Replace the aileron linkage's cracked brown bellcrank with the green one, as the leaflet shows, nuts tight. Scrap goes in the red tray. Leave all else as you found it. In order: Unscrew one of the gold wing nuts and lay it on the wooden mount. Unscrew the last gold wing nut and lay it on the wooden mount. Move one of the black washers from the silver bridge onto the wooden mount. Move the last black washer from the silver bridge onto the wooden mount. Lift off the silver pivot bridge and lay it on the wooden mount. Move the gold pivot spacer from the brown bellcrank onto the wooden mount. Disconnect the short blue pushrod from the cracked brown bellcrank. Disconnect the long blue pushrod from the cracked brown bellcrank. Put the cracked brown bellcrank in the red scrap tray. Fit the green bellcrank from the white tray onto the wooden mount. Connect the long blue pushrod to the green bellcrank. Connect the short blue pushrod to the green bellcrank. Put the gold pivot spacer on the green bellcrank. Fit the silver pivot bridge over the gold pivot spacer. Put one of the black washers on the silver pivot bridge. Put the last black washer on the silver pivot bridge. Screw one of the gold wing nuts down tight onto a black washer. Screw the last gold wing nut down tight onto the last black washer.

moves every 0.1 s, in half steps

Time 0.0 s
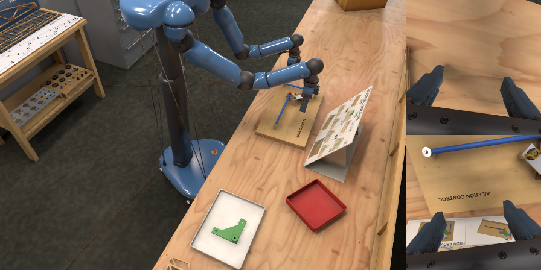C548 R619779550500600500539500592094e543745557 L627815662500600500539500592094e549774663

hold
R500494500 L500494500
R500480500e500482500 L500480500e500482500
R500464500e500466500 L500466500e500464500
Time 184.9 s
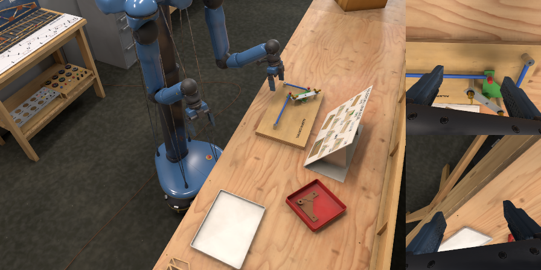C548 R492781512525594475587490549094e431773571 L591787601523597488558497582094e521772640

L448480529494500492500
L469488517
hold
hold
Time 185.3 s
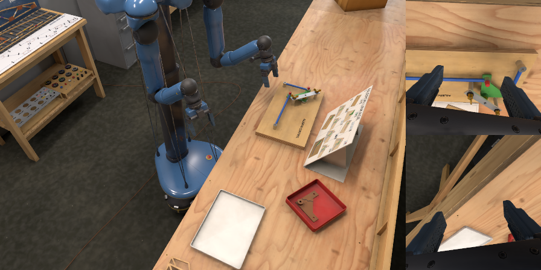C548 R492781512525594475587490549094e431773571 L586784604525596486558497582094e513773644

hold
hold
hold
hold
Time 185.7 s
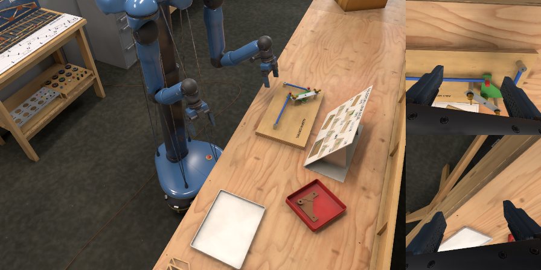C548 R492781512525594475587490549094e431773571 L586785604525596486558497582094e513773644

hold
hold
hold
hold
hold
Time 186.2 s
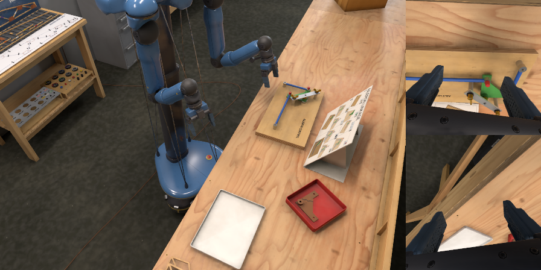C548 R492781512525594475587490549094e431773571 L586785604525596486558497582094e513773644

hold
hold
hold
hold
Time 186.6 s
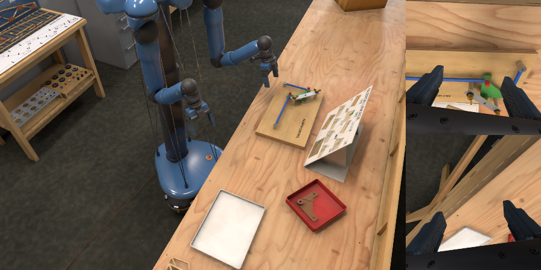C548 R492781512525594475587490549094e431773571 L586784604525596486558497582094e513773644

done
